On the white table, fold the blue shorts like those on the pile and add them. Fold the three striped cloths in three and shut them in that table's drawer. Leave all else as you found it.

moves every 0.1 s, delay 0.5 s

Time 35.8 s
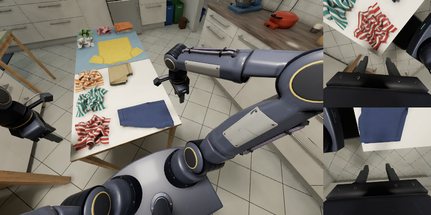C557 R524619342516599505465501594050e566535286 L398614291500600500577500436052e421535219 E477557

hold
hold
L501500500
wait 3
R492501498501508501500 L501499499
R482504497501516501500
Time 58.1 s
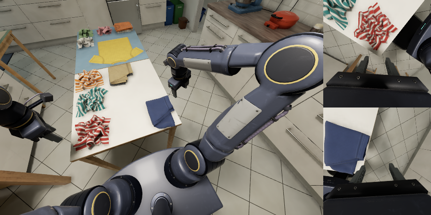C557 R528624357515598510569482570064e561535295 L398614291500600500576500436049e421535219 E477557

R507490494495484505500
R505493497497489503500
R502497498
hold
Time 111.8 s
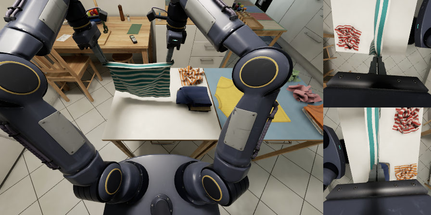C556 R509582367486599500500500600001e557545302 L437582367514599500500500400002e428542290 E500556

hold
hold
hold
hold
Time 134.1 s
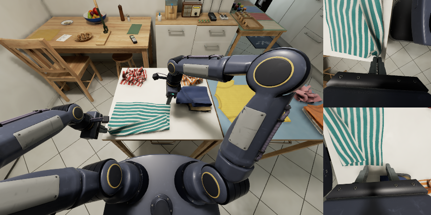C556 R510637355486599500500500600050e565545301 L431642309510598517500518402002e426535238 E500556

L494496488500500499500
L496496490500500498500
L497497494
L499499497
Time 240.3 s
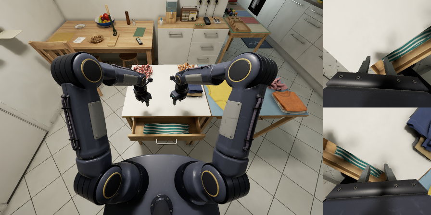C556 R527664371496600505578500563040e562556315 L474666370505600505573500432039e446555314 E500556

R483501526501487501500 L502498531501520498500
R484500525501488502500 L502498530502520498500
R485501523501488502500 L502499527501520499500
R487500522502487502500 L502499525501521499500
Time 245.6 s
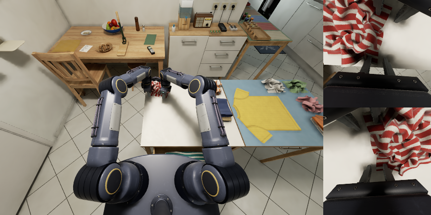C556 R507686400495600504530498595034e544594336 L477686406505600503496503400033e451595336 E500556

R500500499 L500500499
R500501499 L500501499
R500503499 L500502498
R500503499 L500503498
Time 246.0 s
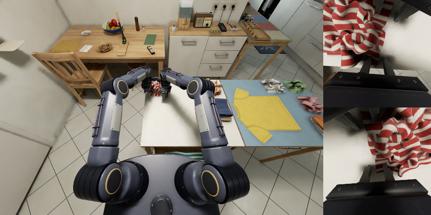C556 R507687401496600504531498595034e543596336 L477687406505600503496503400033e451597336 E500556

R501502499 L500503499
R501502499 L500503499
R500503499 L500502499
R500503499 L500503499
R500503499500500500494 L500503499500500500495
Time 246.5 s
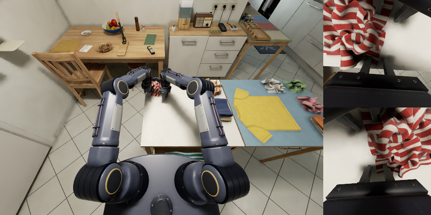C556 R507688401496600504531498595034e543596336 L477688406505600503496503400033e451597336 E500556

hold
hold
R500503498
hold
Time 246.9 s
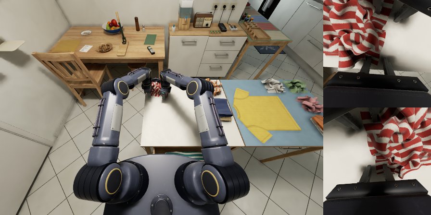C556 R507689402496600504531497595034e543597336 L477689407505600503496503400033e451598337 E500556

hold
R500502498500500501496 L500502498499500500495
R500502499 L501502500
R501503500500500500495 L501503500500500500495
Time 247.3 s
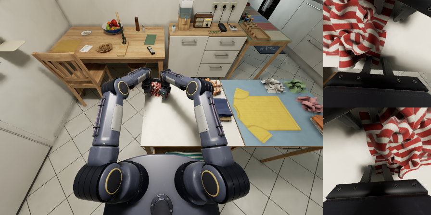C556 R507689402496600505531497595028e543597337 L477689407505600503497503400028e452599337 E500556

R501502501 L501503501501500500500
R501502501500499500495 L500502500501500500496
R501503502501499500500 L500502501
R501503501501500500493 L500503501500500500492
R501502501501500500493 L501503501501500500493
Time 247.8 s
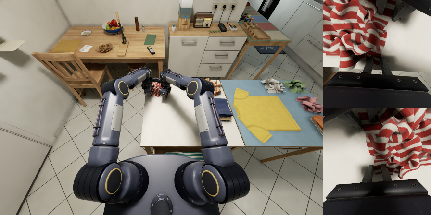C556 R507689402496600505531496595024e543597336 L477689407505600503497503400023e452599337 E500556

R501503501500500500495 L501503501501500500495
R502502502 L500502503
R502503502 L500502503
hold
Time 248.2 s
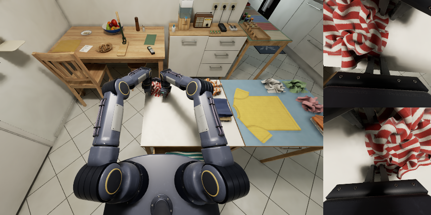C556 R507689403496600506530496595014e543598337 L478689408505600504497505400015e452599337 E500556

hold
hold
hold
R500502499 L500503499
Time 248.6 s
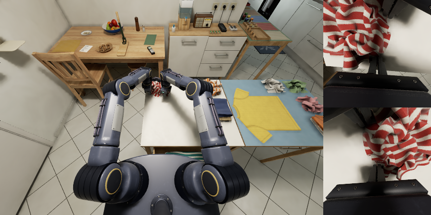C556 R508689405496600507530495595002e543598337 L478689410505600506497506400003e453600337 E500556

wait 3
R502497498500499500500 L500498497
R503491497500497500500 L500492495
R504483497500497500500 L499484494
R504479495500497500500 L499478493
R505476495501497500500 L499477492499500500500
R506476495501496500500 L499476491
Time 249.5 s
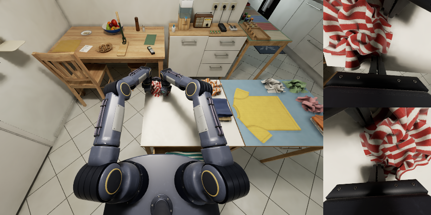C556 R508689405496600507530495595002e542599337 L478689410505600506497506400002e453601337 E500556

R507473495501496499500 L499473491501500500500
R508470493502495499500 L498470489503500500500
R509466490503494499500 L498467486503499500500
R510464487503494499500 L498463483503499500500
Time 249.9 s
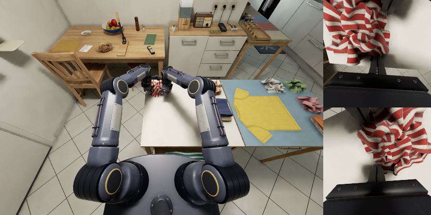C556 R509684404496600506527495596002e545594336 L477684408505600506497506400002e451595336 E500556

R510462486503494499500 L498461482503499501500
R509461485503494499500 L498461481503499501500
R509460484503494499500 L498460480503499500500
R509459482503494499500 L498459479503499500500
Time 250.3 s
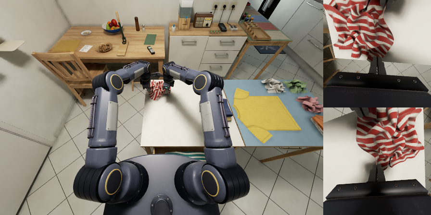C556 R512673402497600508521493597002e548585333 L477674405505600507497507400002e449585332 E500556

R508460481503494499500 L498460478503499500500
R507462481503494499500 L499463479503499501500
R505465482504496499500 L499465479503500501500
R504466481504498499500 L499466479504500501500
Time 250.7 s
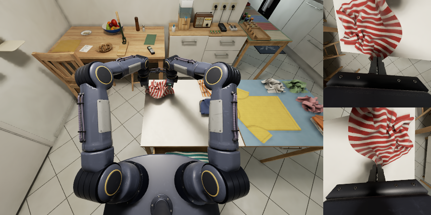C556 R516658397497599513513488598002e554571326 L476658398504599511499512401002e445569325 E500556

R503465479504499499500 L499464477504500501500
R504464477504500499500 L498464476504500501500
R504465476504500499500 L499465476504500500500
R503465475504499499500 L498466475504500500500
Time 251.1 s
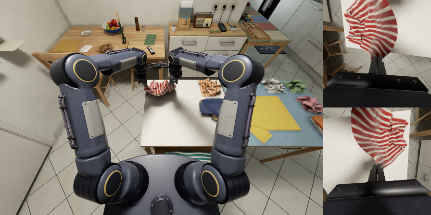C556 R519642390497599517504483598002e560558317 L475642390504599516500516401002e442556314 E500556

R503466474504499499500 L499466475504499501500
R503467475504499499500 L499467475504499501500
R502468475504500500500 L499468476504500501500
R502471476504500500500 L498470477504500501500
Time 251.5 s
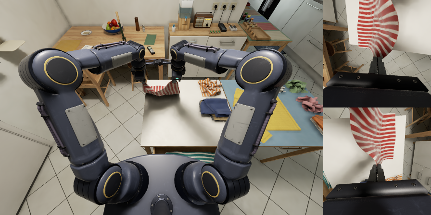C556 R521628382498597523502477597002e564548306 L474628381502598522500522402002e439546302 E500556

R502473478504499499500 L499473479504500501500
R502475480504499499500 L499475480504500500500
R502478483504500499500 L499478483504500500500
R501481485504500499500 L499480486504500501500
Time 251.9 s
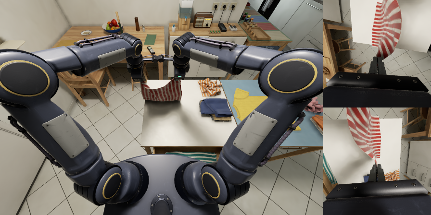C556 R522614372499596529501471596002e568541293 L474614372501596528500528404002e435539289 E500556

R501488491 L500488491503500501500
hold
hold
hold
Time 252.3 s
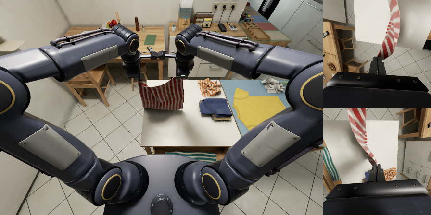C556 R523603364499594534500466594002e571537282 L473603363501594533500533406002e432536278 E500556

hold
R500499498501500500500
hold
hold
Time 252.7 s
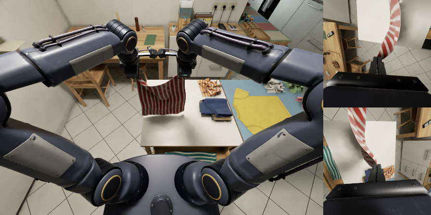C556 R523598360500593537500463593002e572535278 L473598360500593537500537407002e430535273 E500556

hold
hold
hold
hold
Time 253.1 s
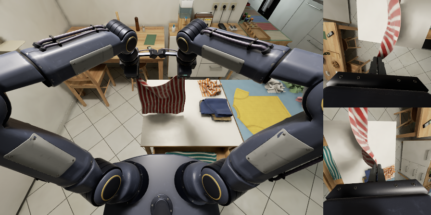C556 R523598360500593537500463593002e573535277 L473598360500593537500537407002e430535273 E500556

hold
hold
hold
hold
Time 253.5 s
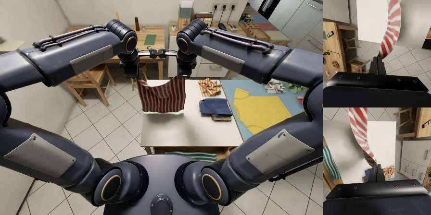C556 R523598360500593538500462593002e573535277 L473598360500593537500537407002e430535273 E500556

hold
hold
hold
hold
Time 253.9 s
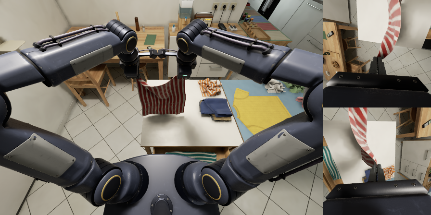C556 R523598360500593538500462593002e573535277 L473598360500593537500537407002e430535273 E500556

hold
hold
hold
hold
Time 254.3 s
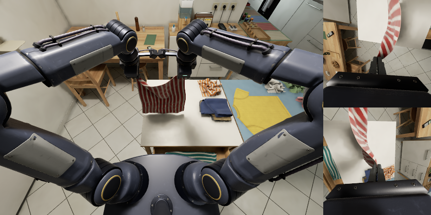C556 R523598360500593538500462593002e573535277 L473598360500593537500537407002e430535273 E500556

hold
hold
hold
hold
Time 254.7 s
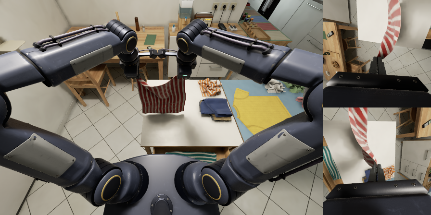C556 R523598360500593538500462593002e573535277 L473598360500593537500537407002e430535273 E500556

hold
hold
hold
hold
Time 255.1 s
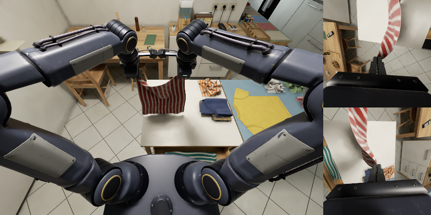C556 R523598360500593538500462593002e573535277 L473598360500593537500537407002e430535273 E500556

hold
R498497497 L496498497501500500500
R497496496501499500500 L492496496
R495494494502499500500 L487493495502500500500
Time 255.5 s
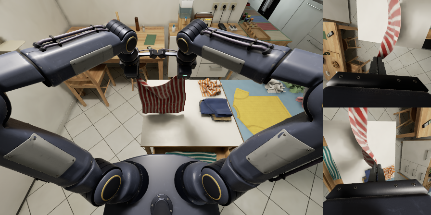C556 R523598360500593538500462593002e573535277 L473598360500593537500537407002e430535273 E500556

R495493494 L486492494
R494492493502500500500 L484492493502499500500
R494492493 L483492493
R494492492 L483492493
R494491493501500500500 L483492493501500500500
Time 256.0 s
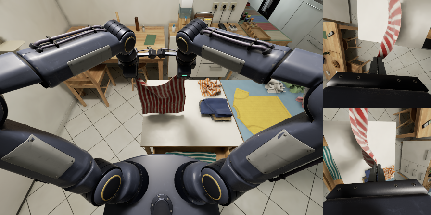C556 R523597359500593538500462593002e573535277 L472597359500593538500538407002e429535271 E500556

R494492494502500500500 L483492493502500500500
R494493494 L484492494
R495494494502500500500 L487493495502500500500
R497494495 L490495496
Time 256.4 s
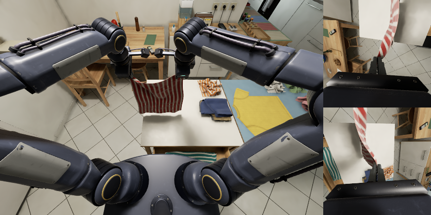C556 R520594357500592540500460592002e573535275 L465595357500592540501540408002e427534266 E500556

L494497496
R500498498 L498498498
L500499499
hold
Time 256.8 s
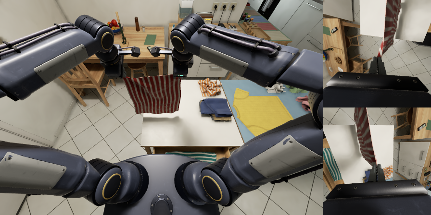C556 R518592355500591541500459591002e572535274 L459592355500591541501541409002e424534260 E500556

hold
B495496500
B485489500
B472481500
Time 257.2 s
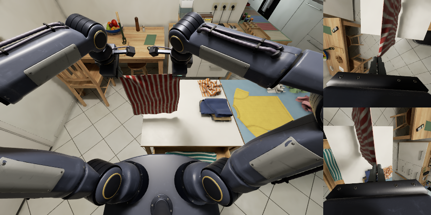C556 R517590354500591543500457591002e573534274 L456590354500591542500542409002e424535258 E500556

L503497495501500501500 B461474500
B453468500
B449465500
B447464499
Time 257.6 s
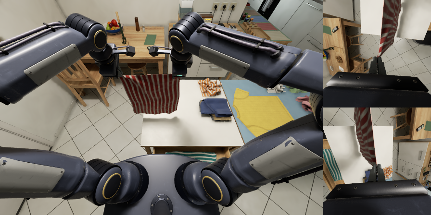C556 R517590354500591542500458591002e573534273 L456590354500591542500542409002e424535257 E500556

B449465499
L500500500 B454468500
B461473500
B472481500
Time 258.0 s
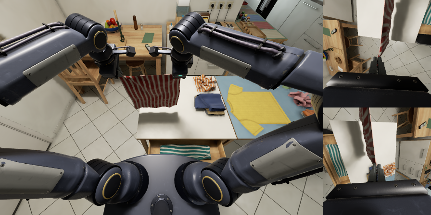C556 R517590353500590543500457590002e573534273 L456590353500591542500542409002e424535257 E500556

B483489500
hold
hold
hold
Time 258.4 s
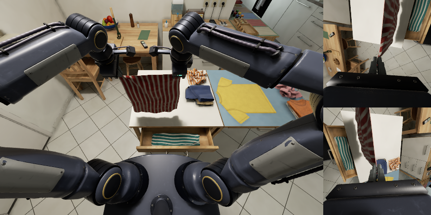C556 R517590354500591542500458591002e572534274 L456590354500591542500542409002e424535258 E500556

hold
hold
hold
hold
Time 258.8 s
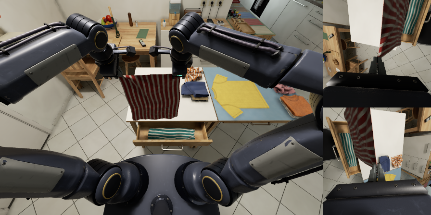C556 R517590354499590543500457590002e572534275 L456590354499591542500542409002e423535259 E500556

hold
hold
hold
hold
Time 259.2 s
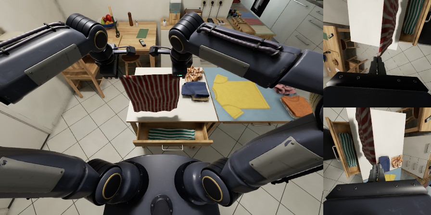C556 R517590354500591542500458591002e572534274 L456590354500591542500542409002e424535258 E500556

hold
hold
hold
hold
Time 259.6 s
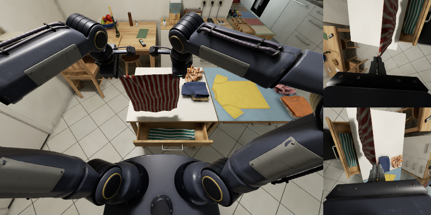C556 R517590354500591542500458591002e572534273 L456590354500591542500542409002e424535258 E500556

hold
hold
hold
hold
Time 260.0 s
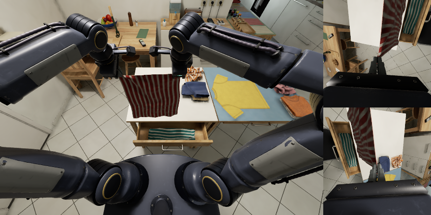C556 R517590354500591542500458591002e573534274 L456590354500591542500542409002e424535258 E500556

hold
hold
hold
hold
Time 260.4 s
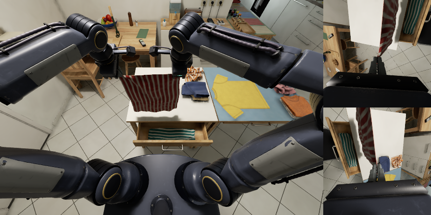C556 R517590354500591542500458591002e573534273 L456590354500591542500542409002e424535258 E500556

hold
hold
hold
hold
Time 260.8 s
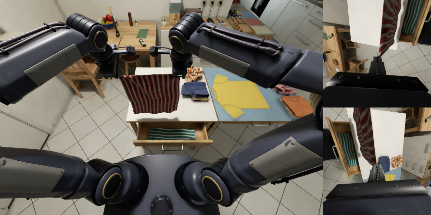C556 R517590354500591542500458591002e572534273 L456590354500591542500542409002e424535258 E500556

hold
hold
hold
hold
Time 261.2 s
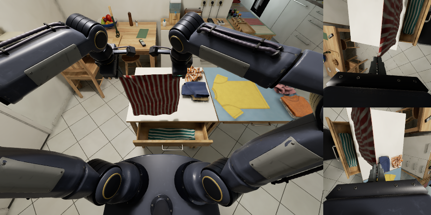C556 R517590354500591542500458591002e572534273 L456590354500591542500542409002e424535258 E500556

hold
hold
hold
hold
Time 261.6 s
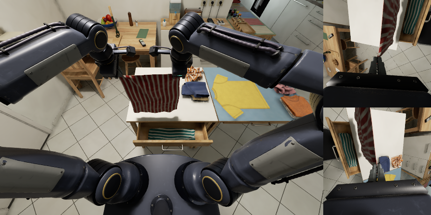C556 R517590354500591542500458591002e572534273 L456590354500591542500542409002e424535258 E500556

hold
hold
hold
hold
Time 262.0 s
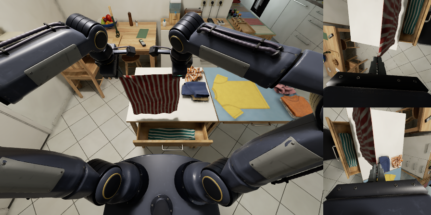C556 R517590354500591542500458591002e572534273 L456590354500591542500542409002e424535258 E500556

hold
hold
hold
R500504498 L500504498
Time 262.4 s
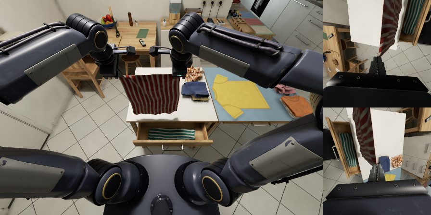C556 R517590354500591542500458591002e572534273 L456590354500591542500542409002e424535258 E500556

R500510497 L501509496
R501515496 L501514495
R501516495 L501515495
R501516496 L500517496
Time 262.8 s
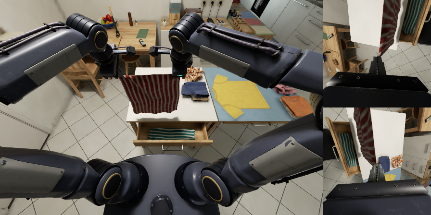C556 R517590354500591542500458591002e572534273 L456590354500591542500542409002e424535258 E500556

R500516497 L500517497
R500516501 L500516501
R500515506499500500500 L500513506
R500514511 L500513511
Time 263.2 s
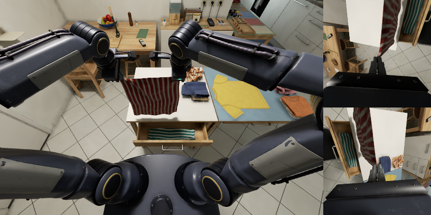C556 R517595353500591542500458591002e573534273 L456595353500591542500542409002e423535257 E500556

R500513516 L500514516499500500500
R501513518500500500500 L500514518
R501515520 L501515520
R500515520500500500500 L501514520500500500500
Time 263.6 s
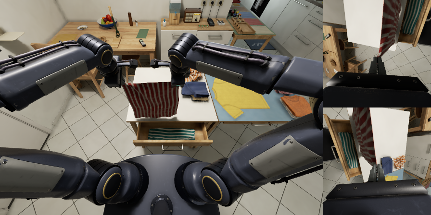C556 R517602353500591542500458591002e573534274 L456601353500591542500542409002e424535258 E500556

R500516519499500500500 L500516519499500500500
R500517520 L500517520
R500518522499500500500 L500518521499500500500
R500517522 L500517523
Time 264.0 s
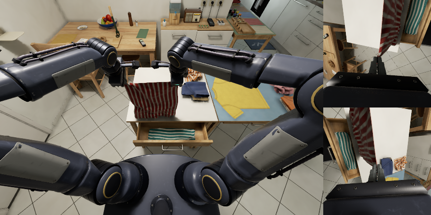C556 R517608360500591541500459591002e570536280 L456608360500591541500541409002e425535265 E500556

R501518523499500500500 L500518523499500500500
R501519522 L500519522
R500519522499500500500 L500518521499500500500
R500518521 L500518521
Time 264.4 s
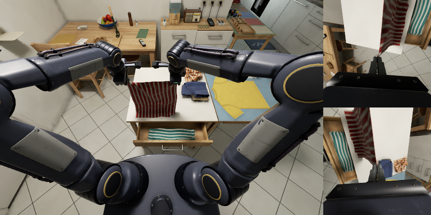C556 R517615369500592539500461592002e567538288 L456615368500592540500540408002e428536275 E500556

R500519522 L500519522
R501521522500500500500 L501521523500500500500
R500521522499500500500 L501521522
R500521522 L500521522499500500500
